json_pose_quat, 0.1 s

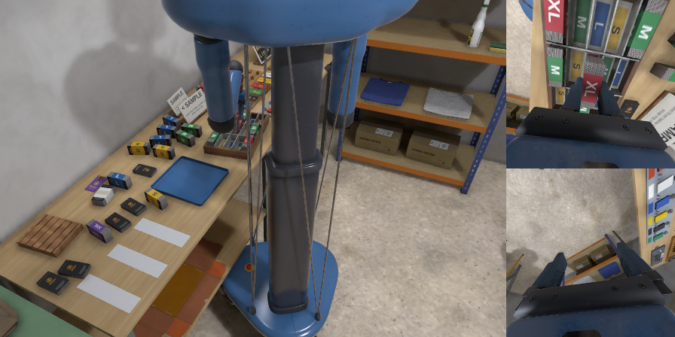R 396 -331 252, 30 -11 -95, 78 60 18, 94. L 432 128 116, 0 0 -100, 41 91 0, 30. Base. Camera -1069 241 1040, 77 -9 -63, -14 -99 -3
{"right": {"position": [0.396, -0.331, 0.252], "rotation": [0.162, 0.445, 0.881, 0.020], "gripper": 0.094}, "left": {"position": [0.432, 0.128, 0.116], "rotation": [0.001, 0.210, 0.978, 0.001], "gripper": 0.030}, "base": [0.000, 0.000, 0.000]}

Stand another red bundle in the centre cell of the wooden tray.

{"left": {"position": [0.432, 0.128, 0.105], "gripper": 0.022}}
